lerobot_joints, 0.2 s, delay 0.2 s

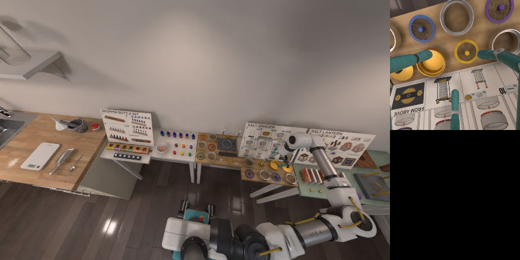R joints 107 75 -106 83 -86 89 140, 509 -487 977, 0 1 -100, 67 74 0, 88, tips 0 -50 200, 44 25 200, -44 26 200. Torso joints 361. Base. Camera 74 0 1875, 56 10 -82, 16 -99 -1
{"j1.pos": 106.9, "j2.pos": 74.5, "j3.pos": -105.9, "j4.pos": 82.8, "j5.pos": -85.7, "j6.pos": 89.1, "j7.pos": 140.0, "grip.pos": 50, "thumb_x.pos": 0.0, "thumb_y.pos": -50.4, "thumb_z.pos": 199.5, "index_x.pos": 43.6, "index_y.pos": 24.8, "index_z.pos": 199.6, "middle_x.pos": -43.9, "middle_y.pos": 25.6, "middle_z.pos": 199.6, "t1.pos": 360.6, "forward.pos": 0.0, "left.pos": 0.0, "turn_left.pos": 0.0}

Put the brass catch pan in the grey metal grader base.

{"j1.pos": 103.3, "j2.pos": 74.2, "j3.pos": -110.5, "j4.pos": 71.7, "j5.pos": -84.0, "j6.pos": 81.7, "j7.pos": 138.1, "grip.pos": 50, "thumb_x.pos": 0.0, "thumb_y.pos": -50.4, "thumb_z.pos": 199.5, "index_x.pos": 43.7, "index_y.pos": 24.7, "index_z.pos": 199.5, "middle_x.pos": -43.9, "middle_y.pos": 25.7, "middle_z.pos": 199.5, "t1.pos": 360.9, "forward.pos": 0.0, "left.pos": 0.1, "turn_left.pos": 0.0}
